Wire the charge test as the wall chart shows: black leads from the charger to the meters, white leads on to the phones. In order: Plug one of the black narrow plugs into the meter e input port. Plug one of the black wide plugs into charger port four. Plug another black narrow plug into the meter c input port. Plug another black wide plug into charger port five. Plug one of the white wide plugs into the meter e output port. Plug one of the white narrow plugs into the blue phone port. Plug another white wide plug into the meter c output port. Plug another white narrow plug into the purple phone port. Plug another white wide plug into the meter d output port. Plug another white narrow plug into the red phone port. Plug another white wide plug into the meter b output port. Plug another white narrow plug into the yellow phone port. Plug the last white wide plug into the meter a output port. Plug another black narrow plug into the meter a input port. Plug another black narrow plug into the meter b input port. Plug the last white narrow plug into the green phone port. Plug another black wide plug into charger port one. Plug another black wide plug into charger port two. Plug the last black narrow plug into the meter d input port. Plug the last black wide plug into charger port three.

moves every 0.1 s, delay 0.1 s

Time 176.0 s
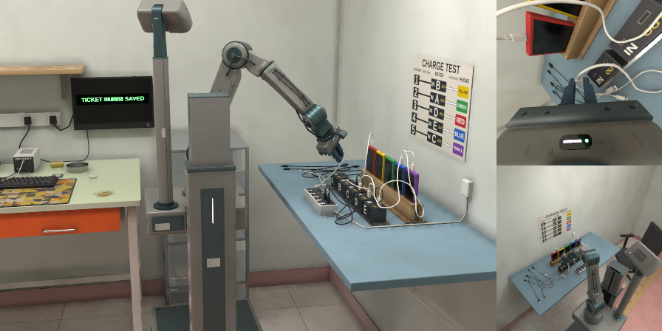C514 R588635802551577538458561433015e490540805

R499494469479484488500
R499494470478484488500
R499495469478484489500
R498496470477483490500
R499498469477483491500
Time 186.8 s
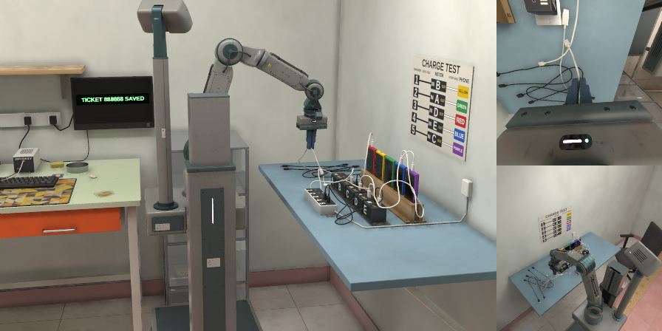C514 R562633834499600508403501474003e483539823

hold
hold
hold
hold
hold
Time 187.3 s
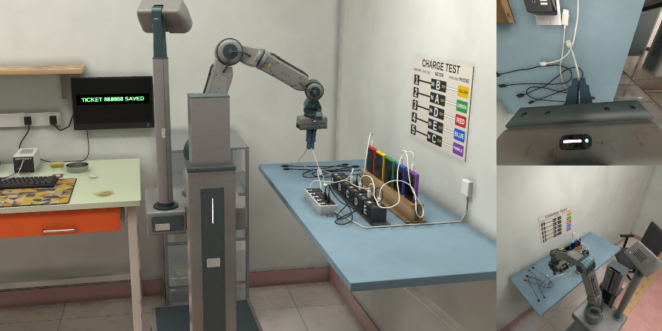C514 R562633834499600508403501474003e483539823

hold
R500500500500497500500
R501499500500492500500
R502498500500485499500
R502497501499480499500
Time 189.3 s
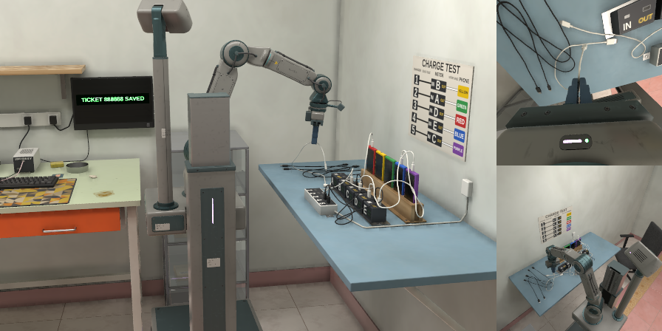C514 R566628835492600502491501400003e488540824

hold
hold
hold
hold
hold
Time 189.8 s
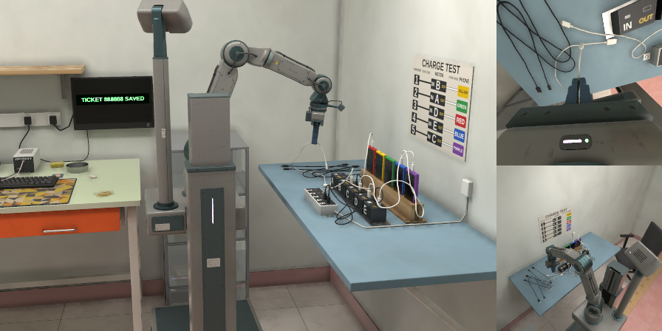C514 R566628835492600502491501400003e488540824

hold
hold
hold
R493501498500500500490
R484503496
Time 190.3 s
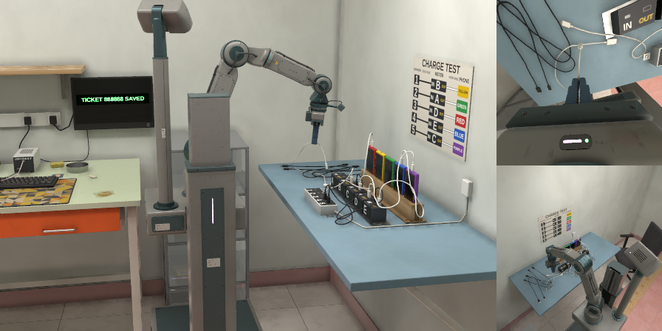C514 R565628835492600502491501400002e488540823

R471506493500501500500
R464509491500503500500
R465515492500510499500
R470520494499517499500
R478525497499523500500
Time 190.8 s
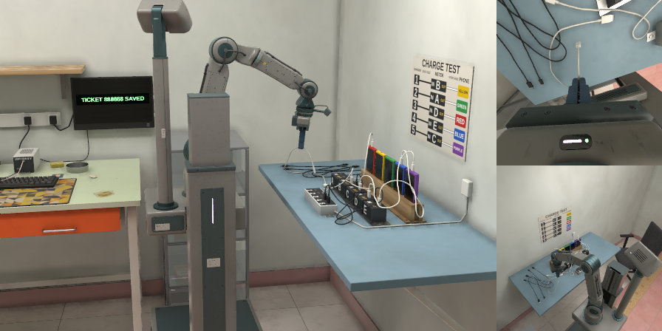C514 R550634831493600503479501402002e476536817

R482527500499526500500
R486527501500528500500
R487526503500527500500
R488526506500528500500
R489527511500529500500
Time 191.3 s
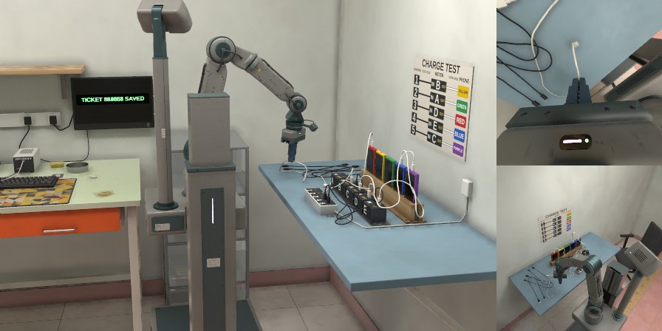C514 R542648832495600505437501422002e476536818

R490528514500529500500
R492528515501527500500
R494526513501522500500
R496522509501516500500e513504509
R498516505500509500500e511503506
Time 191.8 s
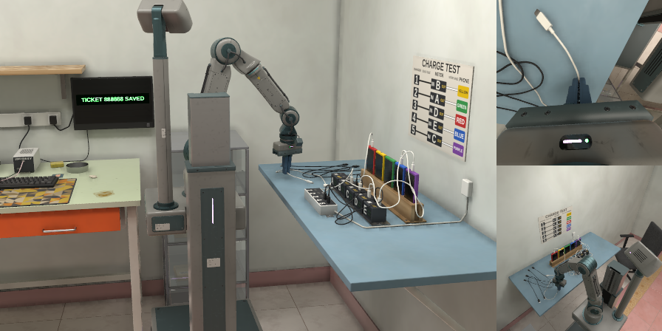C514 R539661839498600508411501455002e481538824

R499510501500504500516e508503503
hold
R500501500
hold
hold
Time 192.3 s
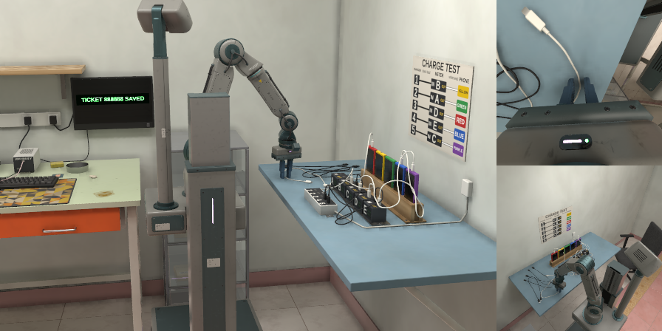C514 R538664839498600508409501458018e483539824

R500495500
R500489499
R500480499
R500473498
R501466498
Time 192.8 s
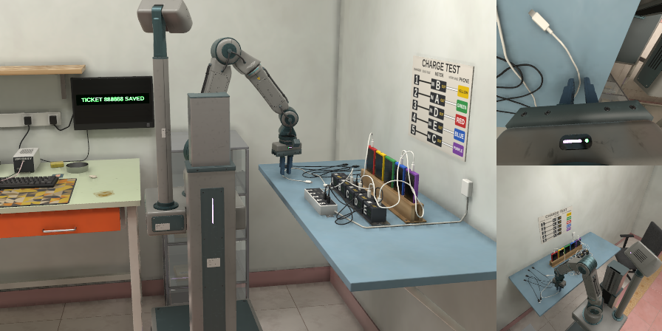C514 R538657839498600508409501458018e478537821

R501465498
R501470499
R501479499
R500489500
hold
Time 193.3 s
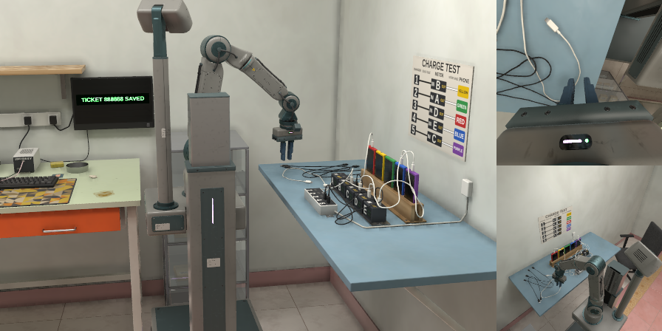C514 R539644838498600508409501458018e471535814

hold
hold
R504501500501503499505
R509502500502507497500
R517505500504514494500
R523507500507520492500
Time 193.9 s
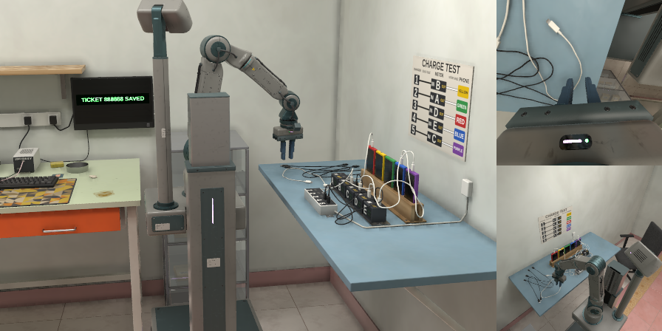C514 R541644838501600510407504464023e471535815

R527507499509523491500
R529507499509524491500
R528507500510523492500
R528507501511523492500
R528507500513522492500
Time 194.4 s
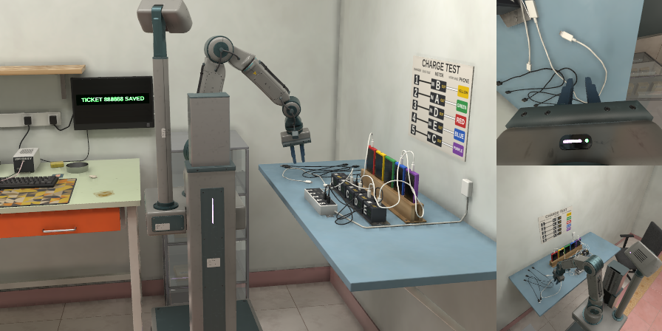C514 R555648838521595521402520504023e476536817

R528507500513522493500
R529506500515522494500
R529506500516522494500
R529506499517522494500
R528505499518521494500
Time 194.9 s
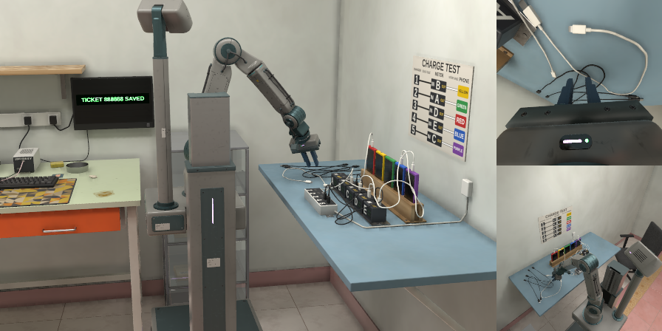C514 R569651838541585532414524546023e485538818

R528505500518520495500
R528504499519520495500
R529504500520519496500
R528504499520518496500
R522503499515513497500
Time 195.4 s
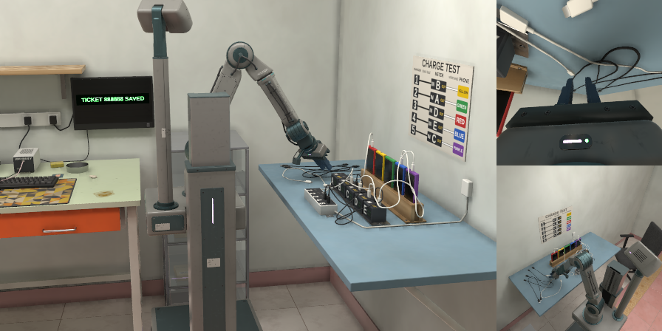C514 R582654838559570540437509577023e497543820

R513501498510508497500
R506499499505504498500
hold
R500500501
hold
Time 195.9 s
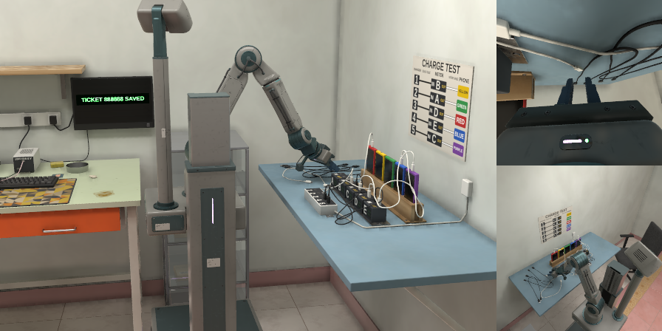C514 R587655837565563542446501584023e500545821

hold
R500500499499497501500
R500500498497494503500
R501499497495488505500
R501499496493484506500
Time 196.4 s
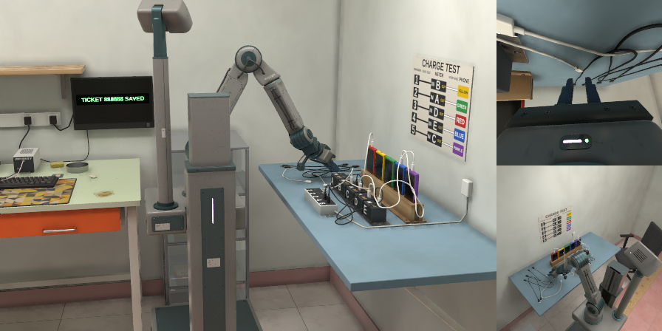C514 R587655837559567545439502579023e501545820

R500499494492481506500
R500499494493480506500
R500499494494480506500
R500499493494481506500
R499499494495484505500
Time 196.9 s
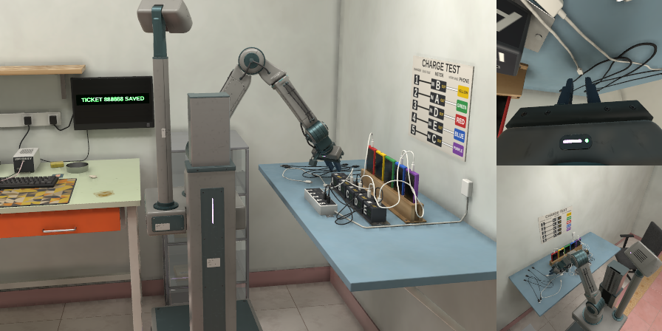C514 R588654833534578552415502552023e505547818

R499499497497489504500
R499500498499494502500
hold
hold
hold
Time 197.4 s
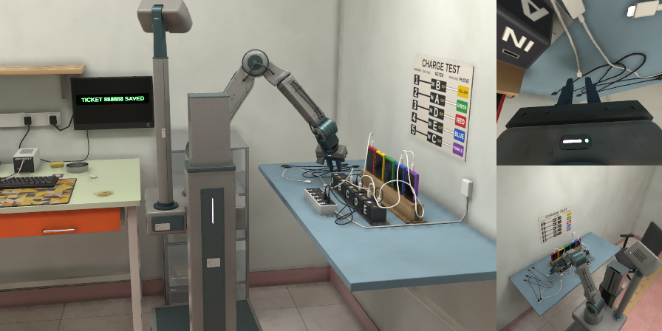C514 R588654833528580553411501545023e508549818

R502502504500501500500
R504505508
R506511513500502500500
R507516515500502499500
R506518512
R504517508
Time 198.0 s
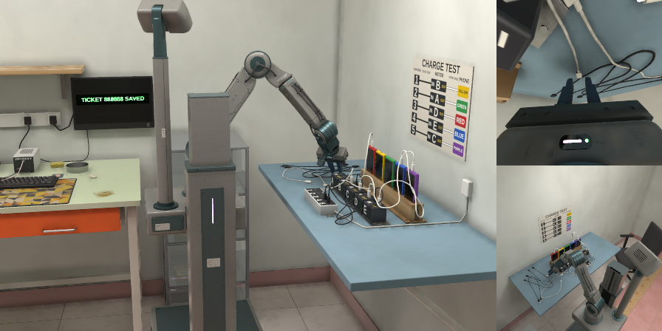C514 R590659838529580552412501547023e511551821

R502512503
R501507501
hold
hold
R500502500500500500477
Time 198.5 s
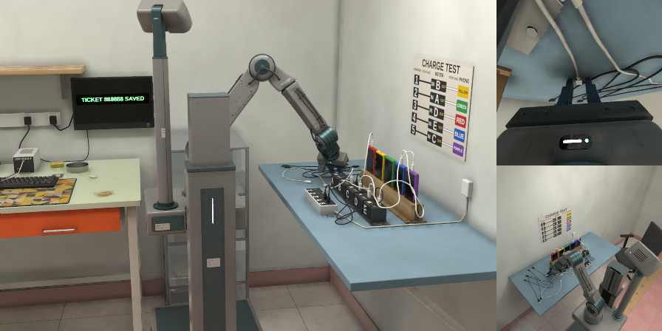C514 R591663839530580553412501548023e514553821

hold
hold
hold
R500501500
R500496500
R500489499499500500500
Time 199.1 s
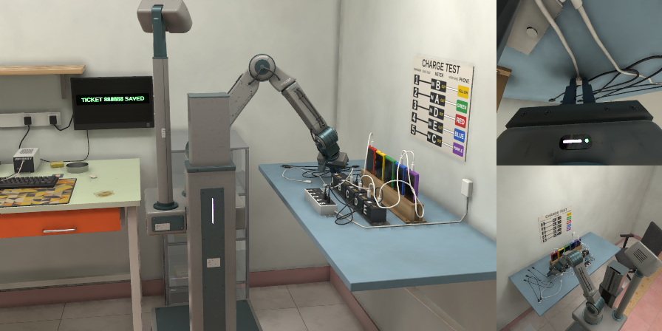C514 R591662839530580553412501548010e513553821

R499479498499499499500
R499472495498497496500
R497469490495492491500
R495470485492487487500
R494473481489485484500
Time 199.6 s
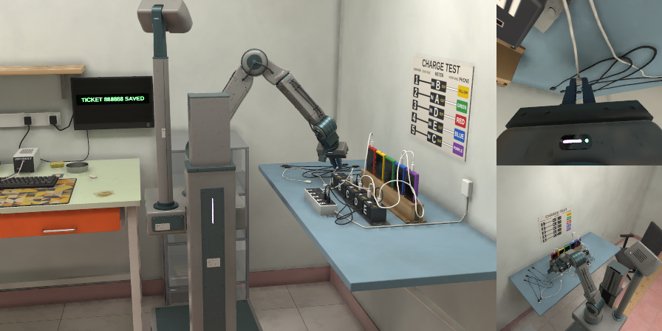C514 R590649835533580551409514538010e504546819

R494476478488484483500
R494475477487483482500
R494475476486482481500
R496475476485482481500
R498476476485482482500
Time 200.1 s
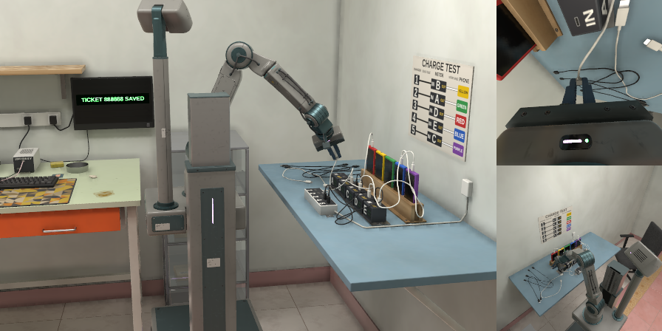C514 R587637824544578544412548504010e491540813

R503477476485483483500
R506479476485484484500
R507480475483483484500
R508479474482483484500
R508479474482484485500
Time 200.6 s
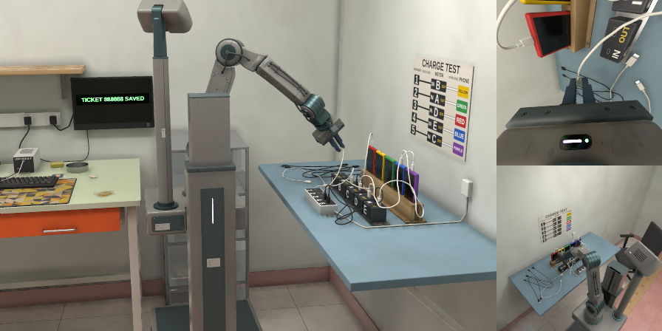C514 R590625810555575536437566460010e484538809

R508479476483485485500
R508479476482485485500
R507479475481484485500
R507479475480485486500
R508480476480485487500
